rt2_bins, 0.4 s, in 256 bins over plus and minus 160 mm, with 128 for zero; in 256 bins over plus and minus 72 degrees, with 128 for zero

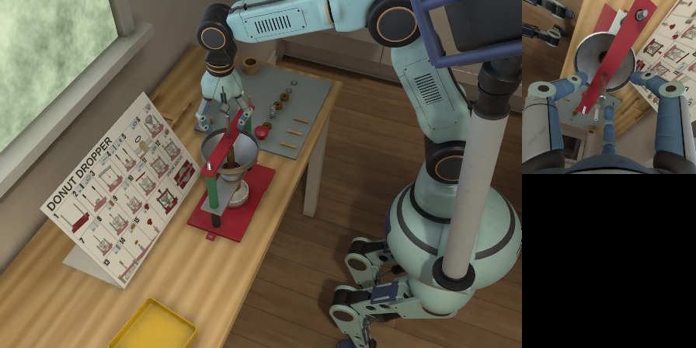R 488 101 300, 0 1 -100, 100 0 0, 70, tips 0 -43 146, 37 22 147, -37 21 147. Base. Camera 86 862 1120, 24 -60 -77, -93 -37 0

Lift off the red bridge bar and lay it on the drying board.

0 128 125 86 128 128 128 130 128 128 128 128 128 128 128 128 128 128 128 128
